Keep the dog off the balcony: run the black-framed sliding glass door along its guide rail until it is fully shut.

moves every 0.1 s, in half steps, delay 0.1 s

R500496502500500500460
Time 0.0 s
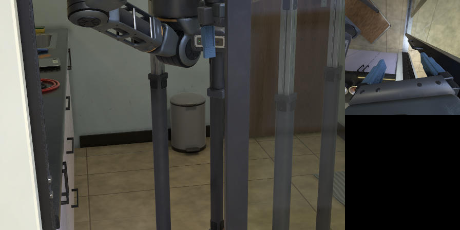C519 R530577564505600499544497410094e452548603

R499502504500504498460
R497512508499510494460
R496520513499516490500
R496526515500520486460
R494532515500524484460
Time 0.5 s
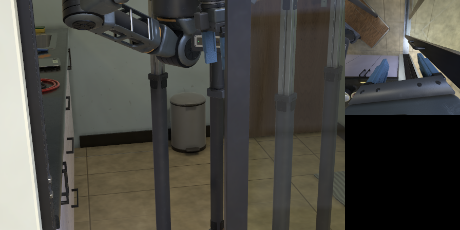C519 R530580565509600498538495408078e448550604

R494538513500528482467
R496538513500530480500
R495538511500532480500
R497536508498532480500
R497534506498530480500
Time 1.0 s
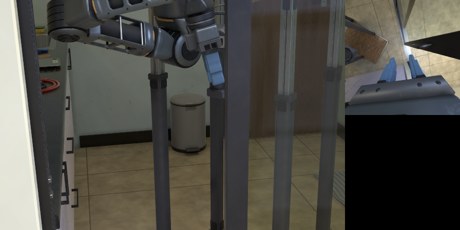C519 R528592568525596492508490401036e437559610

R498532502498530480500
R500530500498530480500
R502530500498530480500
R502530498498530480500
R503530494498532480500
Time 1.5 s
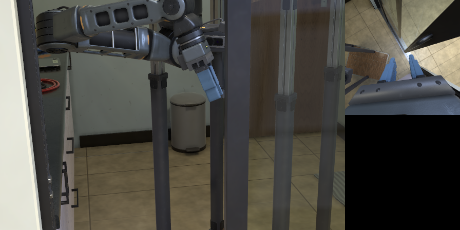C519 R528601567539590481477489403036e428568617

R503528492498532480500
R503526492496530480500
R503526492496530480500
R505524489496530480500
R505524489496530482500
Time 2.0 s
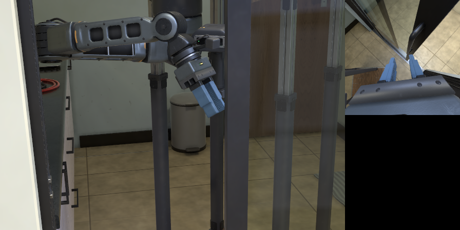C519 R528610564547581465449493414036e422576623

R503520490496528482500
R501518492496526484500
R501514494496522486500
R499510494497516490500
R500504496497510494500
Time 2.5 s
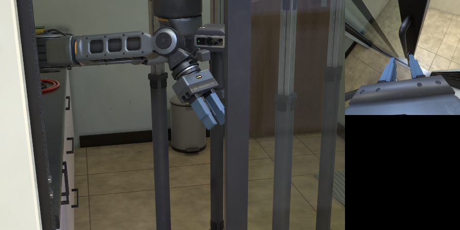C519 R529615562548573451430499429036e419584626

hold
hold
hold
hold
hold
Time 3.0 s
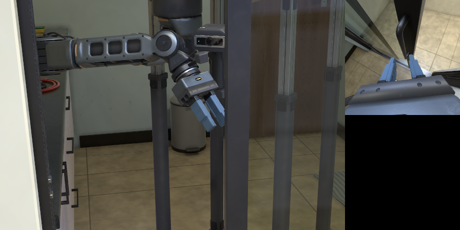C519 R528616561548572449428500431036e419586626

R500496504
hold
hold
R502498500500500500493
R509510491
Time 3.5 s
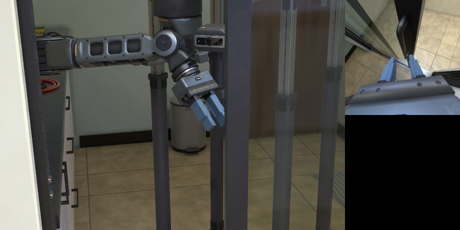C519 R528616561548572449428500431036e419586626

R516524480
R523536471
R527538471
R523534477
R518524484
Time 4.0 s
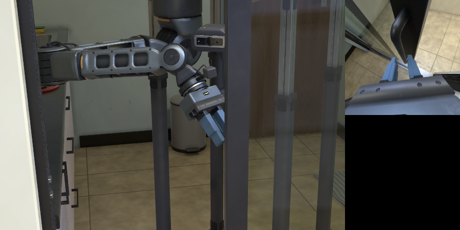C519 R533624555548572450428500431029e422591619

R513516490
R507508495
R504500500
hold
hold
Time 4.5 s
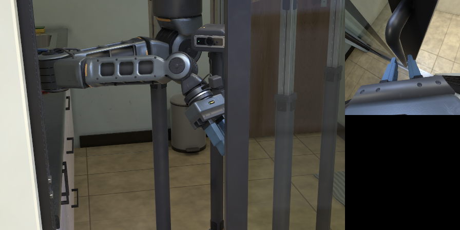C519 R535628552548572450428500431029e425594616

R500498502
R500498502500500500471
hold
hold
hold
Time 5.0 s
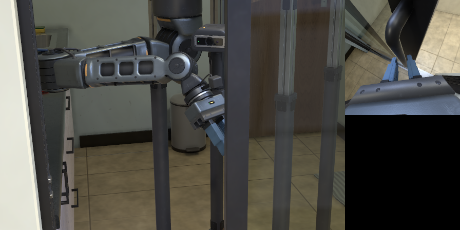C519 R535628552548572450428500431022e425594616

hold
hold
R503496506
R494496503500502500500
R484496500500508500500
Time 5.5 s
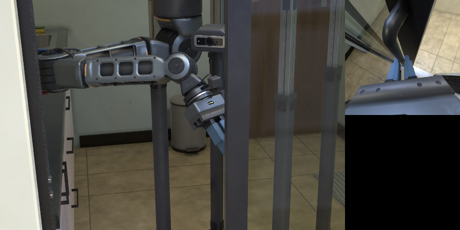C519 R535628552548572449427500431014e425594616

R461496497500516500500
R437496492500524500500e474498537
R412496487500534500500
R397496482500540502500
R391496481500542502500
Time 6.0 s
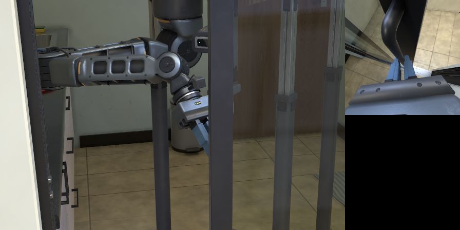C519 R523628550539571442417500445014e421595622

R393496479500544502500
R395496479500544500500
R395496479500542500500
R394496477500544500500e483492538
R392496477500544500500e484492536
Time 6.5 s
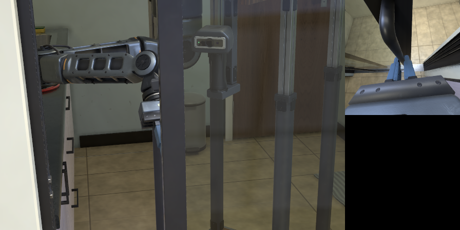C519 R497628546516572432403500477014e414596635

R394496477500544500500
R392496477500544500500
R392496477500544500500
R395496479500544500500
R399496480498542500500
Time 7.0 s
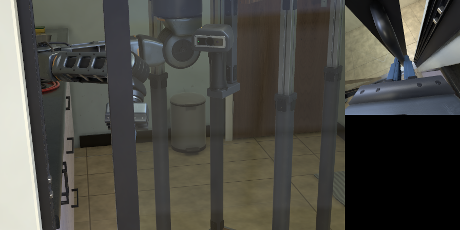C519 R470628542491572431401500513014e411595643

R405496481498536500500
R417496484500522500500
R430496486500510500500
R444496489
R457496491
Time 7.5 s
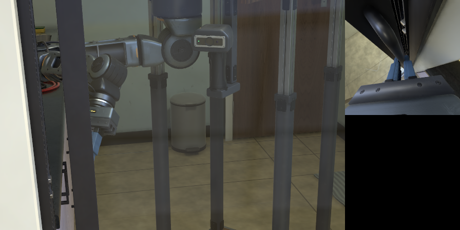C519 R449628538478572434405500532014e409595648

R467496494
R473496495e495496507
R479496495e497494508
R479496495
R479496495
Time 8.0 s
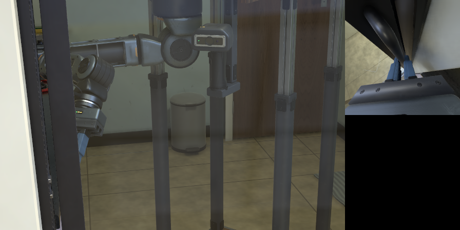C519 R443628537478572434405500532014e409595651

R481496496
hold
hold
R502496502500500500500
hold
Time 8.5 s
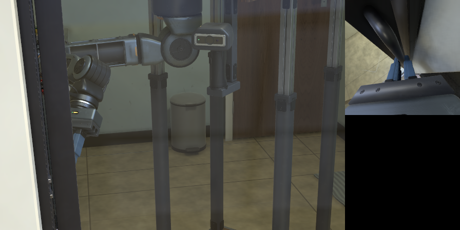C519 R441628537478572434405500532014e408595652

hold
R500496502
R500496502500500500516
R498496500
R496496499498502500500
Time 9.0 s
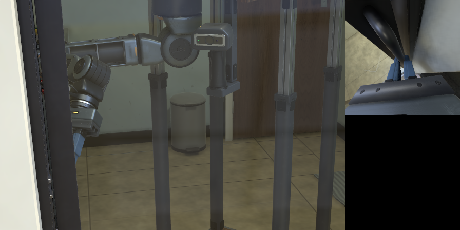C519 R441628537478572434405500532014e408595652

hold
R498498500500502500500
hold
hold
R502496502
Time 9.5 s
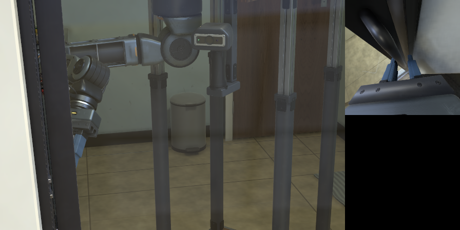C519 R440628537477572434406500533030e408595652

hold
R504496501
hold
hold
hold
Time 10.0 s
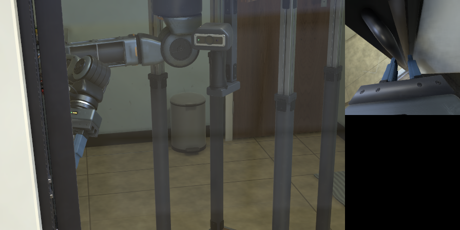C519 R440628537477572434406500533030e408595652

R506492513
R510486531
R517478552
R522470568
R528466577
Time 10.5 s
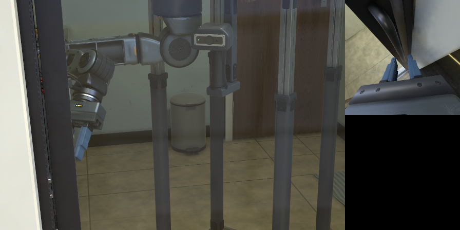C519 R443625545477572434406500533030e407594656

R528468581
R525472570
R519478552e494480537
R512486529
R506492513
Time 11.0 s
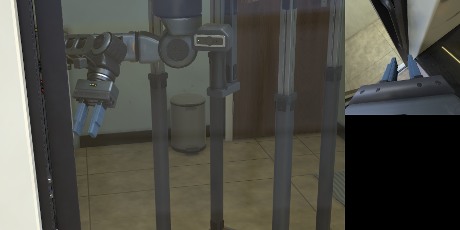C519 R449619562477571434406500533030e406589668

hold
hold
R500498500
hold
hold
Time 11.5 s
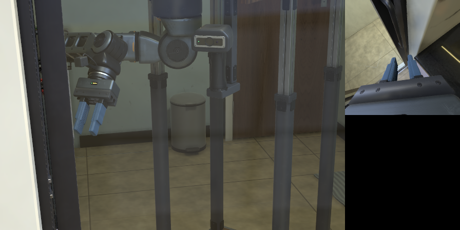C519 R449618562477572434406500533030e406588669

hold
hold
hold
hold
hold
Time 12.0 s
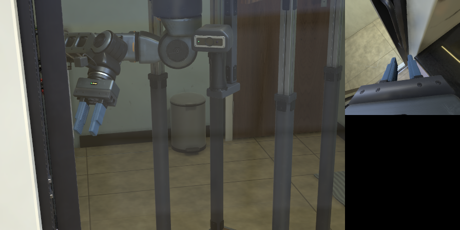C519 R449618562477572434406500533030e406588669

hold
hold
hold
hold
hold
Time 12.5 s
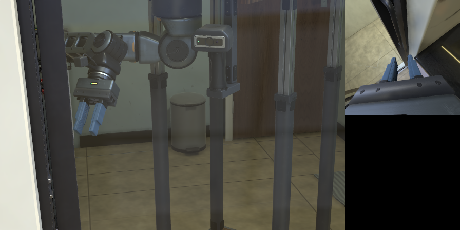C519 R449618562477572434406500533030e406588669

done
